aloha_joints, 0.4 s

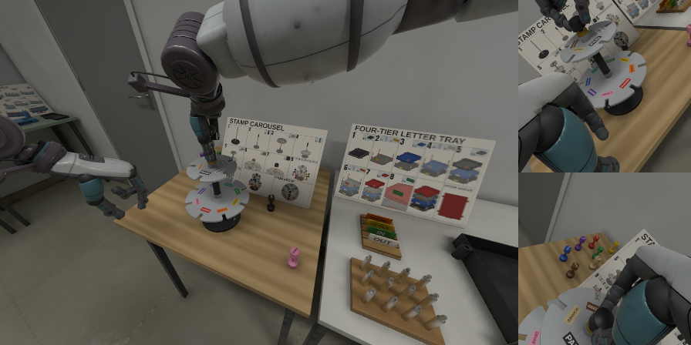R joints 158 1 -101 101 85 -62 77, 603 324 269, -3 1 -100, 87 49 -2, 12, tips 20 35 153, 23 80 154, 9 55 78. L joints 99 122 -66 137 111 -45 -11, 419 462 169, -3 -6 -100, -91 41 0, 14, tips 22 -34 153, 23 -82 155, 9 -54 93. Torso joints 292. Base. Head 22 35. Camera 256 33 498, 76 31 -57, 38 -92 0
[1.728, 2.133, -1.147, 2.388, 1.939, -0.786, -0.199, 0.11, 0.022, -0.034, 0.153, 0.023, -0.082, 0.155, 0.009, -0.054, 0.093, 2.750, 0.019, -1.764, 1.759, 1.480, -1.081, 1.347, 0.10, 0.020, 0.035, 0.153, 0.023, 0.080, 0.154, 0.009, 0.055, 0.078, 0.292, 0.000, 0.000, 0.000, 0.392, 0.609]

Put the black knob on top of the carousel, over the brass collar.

[1.728, 2.134, -1.148, 2.388, 1.939, -0.785, -0.200, 0.12, 0.022, -0.034, 0.153, 0.023, -0.082, 0.155, 0.009, -0.054, 0.093, 2.754, 0.015, -1.770, 1.758, 1.483, -1.078, 1.347, 0.14, 0.021, 0.032, 0.153, 0.023, 0.084, 0.155, 0.009, 0.055, 0.078, 0.292, 0.000, 0.000, 0.000, 0.392, 0.609]
